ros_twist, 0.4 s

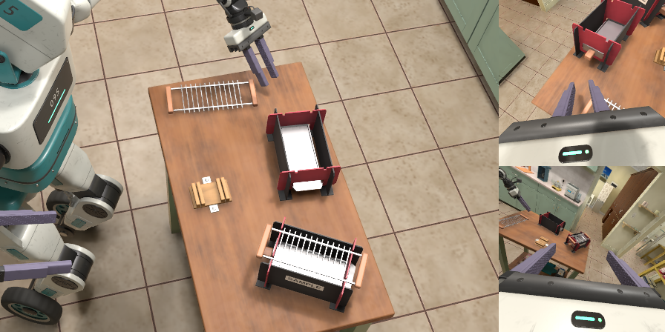R 336 -390 1267, 81 47 -35, 58 -75 32, 128. L 594 356 946, 56 -34 -75, -43 -90 9, 34. Camera 757 -873 2529, -8 51 -86, 97 25 6

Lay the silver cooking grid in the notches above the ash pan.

right_twist: {linear: {x: 0.000, y: 0.000, z: 0.000}, angular: {x: 0.00, y: 0.00, z: 0.00}}
right_gripper: {position: 0.128}
left_twist: {linear: {x: -0.047, y: 0.024, z: -0.014}, angular: {x: -0.07, y: -0.19, z: -0.68}}
left_gripper: {position: 0.034}
